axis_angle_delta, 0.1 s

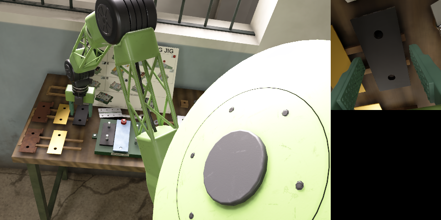R 761 -28 21, -1 0 -100, -62 -78 0, 65. Base. Camera -124 412 1003, 50 -54 -68, -62 -77 15

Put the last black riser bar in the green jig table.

position: 0.0 0.0 -0.4; rotation: -0.38 -0.93 0.00 0.2
base: 0.0 0.0 0.0
